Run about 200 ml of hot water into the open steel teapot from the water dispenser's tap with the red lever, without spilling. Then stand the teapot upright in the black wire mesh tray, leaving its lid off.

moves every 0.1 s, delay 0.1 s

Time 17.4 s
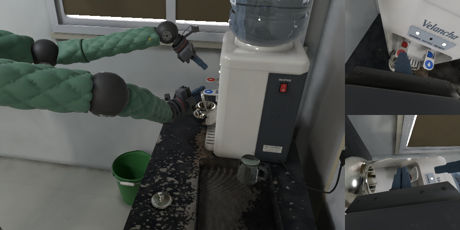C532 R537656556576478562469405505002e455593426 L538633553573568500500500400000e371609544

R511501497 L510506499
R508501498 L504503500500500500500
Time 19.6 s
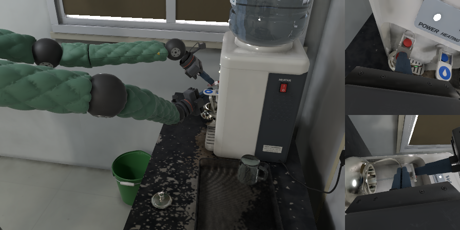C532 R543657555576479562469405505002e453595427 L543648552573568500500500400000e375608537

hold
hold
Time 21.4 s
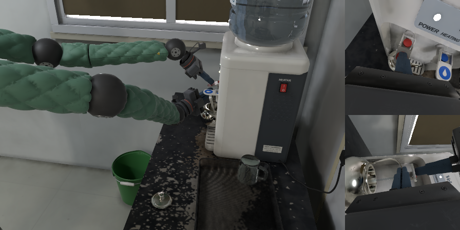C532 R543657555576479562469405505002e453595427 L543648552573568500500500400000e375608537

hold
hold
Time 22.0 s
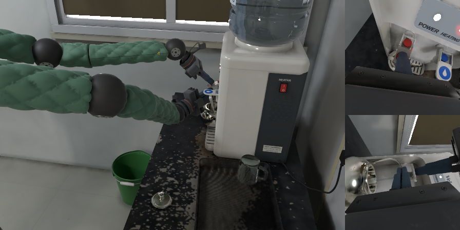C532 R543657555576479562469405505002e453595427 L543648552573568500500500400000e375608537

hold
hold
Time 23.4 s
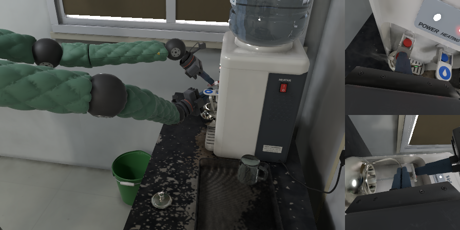C532 R543657555576479562469405505002e453595427 L543648552573568500500500400000e375608537

hold
hold
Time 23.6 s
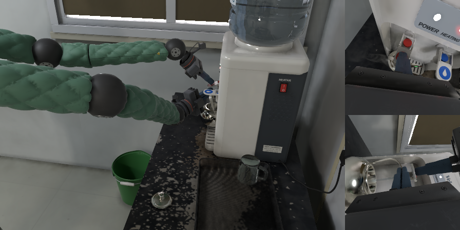C532 R543657555576479562469405505002e453595427 L543648552573568500500500400000e375608537

hold
hold
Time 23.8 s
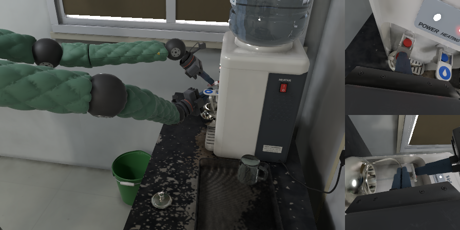C532 R543657555576479562469405505002e453595427 L543648552573568500500500400000e375608537

hold
hold
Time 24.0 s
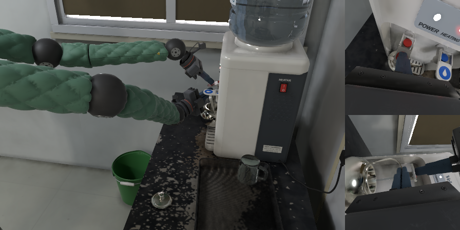C532 R543657555576479562469405505002e453595427 L543648552573568500500500400000e375608537

hold
hold
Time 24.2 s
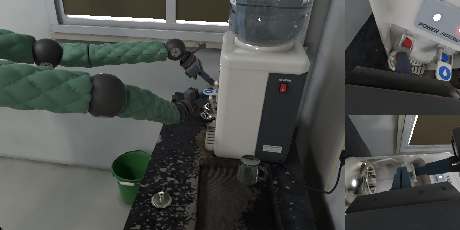C532 R543657555576479562469405505002e453595427 L543648552573568500500500400000e375608537

hold
hold
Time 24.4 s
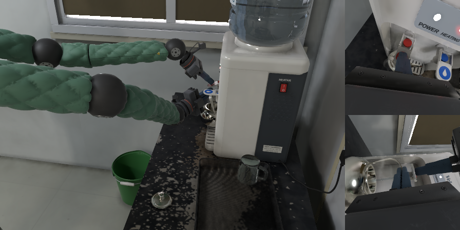C532 R543657555576479562469405505002e453595427 L543648552573568500500500400000e375608537

hold
hold
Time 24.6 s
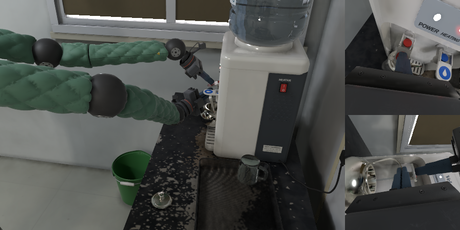C532 R543657555576479562469405505002e453595427 L543648552573568500500500400000e375608537

hold
hold
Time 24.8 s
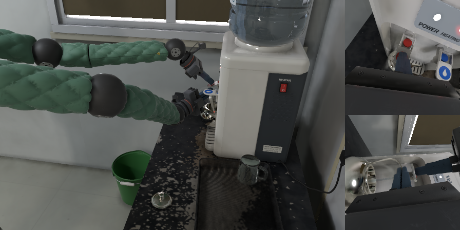C532 R543657555576479562469405505002e453595427 L543648552573568500500500400000e375608537

hold
hold
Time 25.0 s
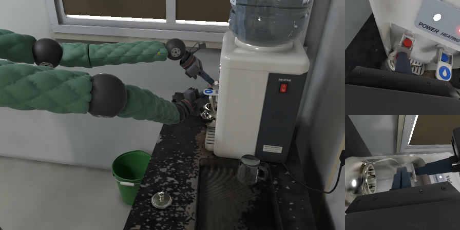C532 R543657555576479562469405505002e453595427 L543648552573568500500500400000e375608537

hold
hold
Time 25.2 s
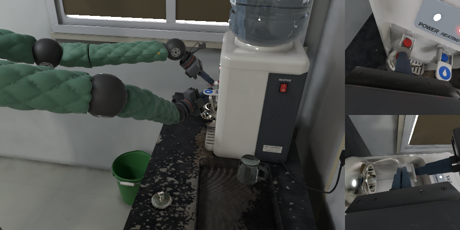C532 R543657555576479562469405505002e453595427 L543648552573568500500500400000e375608537

hold
hold
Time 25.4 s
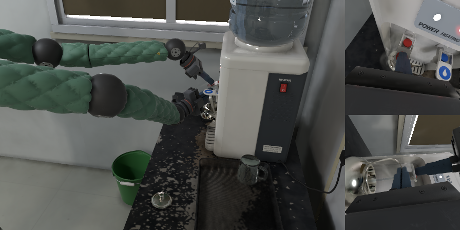C532 R543657555576479562469405505002e453595427 L543648552573568500500500400000e375608537

hold
hold
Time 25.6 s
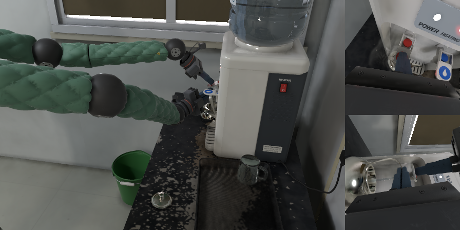C532 R543657555576479562469405505002e453595427 L543648552573568500500500400000e375608537

hold
hold
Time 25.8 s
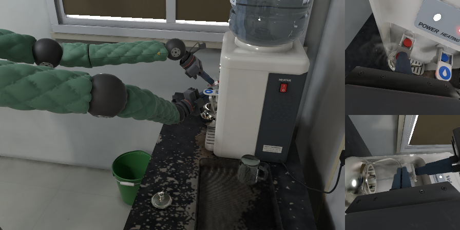C532 R543657555576479562469405505002e453595427 L543648552573568500500500400000e375608537

hold
hold
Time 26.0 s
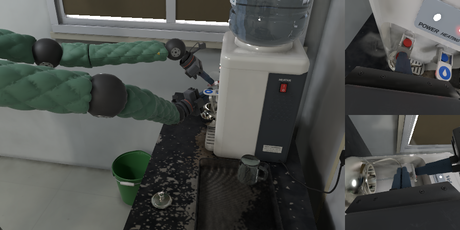C532 R543657555576479562469405505002e453595427 L543648552573568500500500400000e375608537

hold
hold
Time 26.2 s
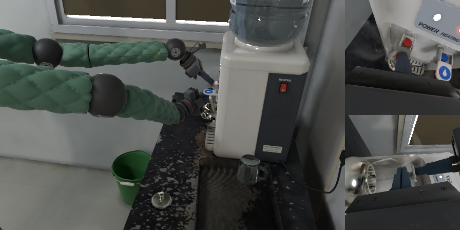C532 R543657555576479562469405505002e453595427 L543648552573568500500500400000e375608537

hold
hold
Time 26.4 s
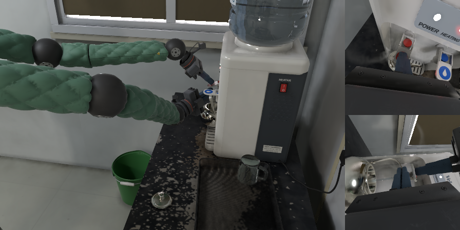C532 R543657555576479562469405505002e453595427 L543648552573568500500500400000e375608537

hold
hold
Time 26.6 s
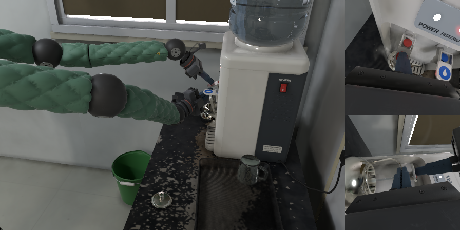C532 R543657555576479562469405505002e453595427 L543648552573568500500500400000e375608537

L497498500
L496493500
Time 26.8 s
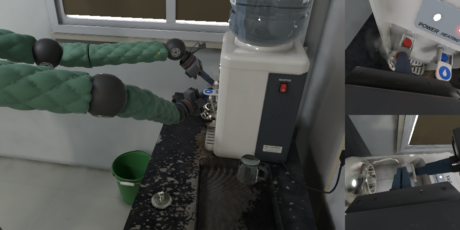C532 R543657555576479562469405505002e453595427 L543648552573568500500500400000e375608537

L496487500
L496480500e512484489
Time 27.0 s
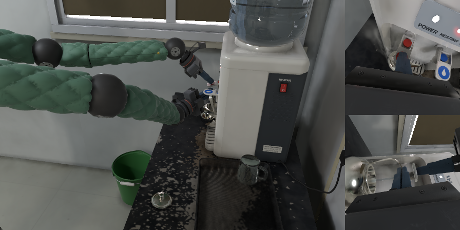C532 R543658555576479562469405505002e454595427 L543646553573568500500500400000e375608539

L495474500e511486491
R498497500e492508516 L488472500
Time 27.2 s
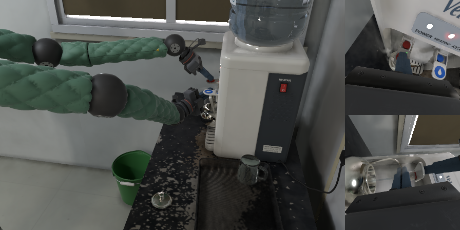C532 R543657555576479562469405505002e454595427 L543642553573568500500500400000e375608539

L479470501500500500514
L470467503
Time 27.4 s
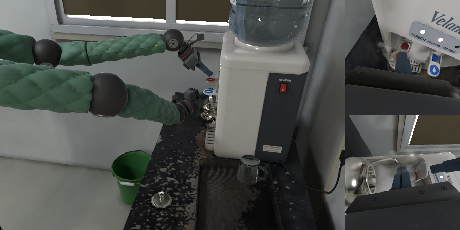C532 R544658555576479562469405505002e454594428 L539636553573568500500500400000e371612544

L465466502500501499540
L466469502500501499536
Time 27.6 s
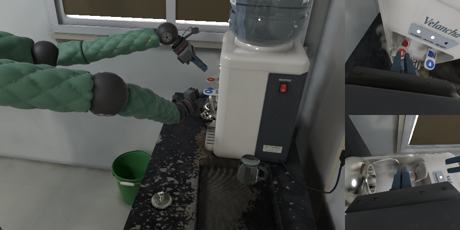C532 R543658555576479562469405505002e454594428 L533631553573568500500500400021e368614547

L471474501500500500528
L479481500
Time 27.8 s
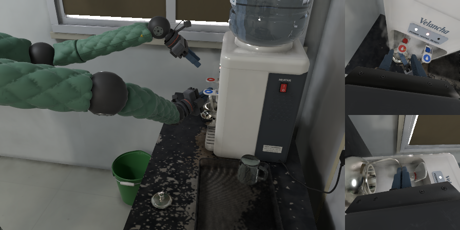C532 R543657555576479562469405505002e454594428 L526625553574568500500501400057e363617552

R499498499 L486486499
L492493500
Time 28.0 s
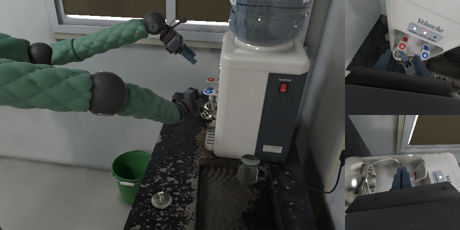C532 R543657555576479562469405505002e454594428 L523621553573568500500501400060e360619555

hold
hold
